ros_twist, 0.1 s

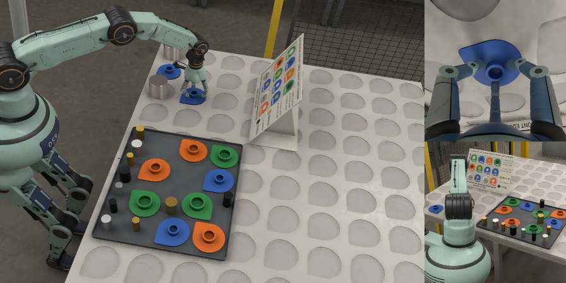R 511 413 20, 0 1 -100, 72 70 0, 46, tips 0 -32 146, 27 15 147, -26 15 146. Base. Camera 718 -1004 1292, -5 67 -74, 99 15 7

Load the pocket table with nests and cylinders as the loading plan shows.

twist: {linear: {x: 0.001, y: -0.016, z: 0.052}, angular: {x: 0.00, y: 0.00, z: 0.00}}
gripper: {position: 0.048}
thumb: {thumb_x: 0.000, thumb_y: 0.000, thumb_z: 0.000}
index: {index_x: 0.000, index_y: 0.000, index_z: 0.000}
middle: {middle_x: 0.000, middle_y: 0.000, middle_z: 0.000}
cmd_vel: {linear: {x: 0.000, y: 0.000}, angular: {z: 0.00}}
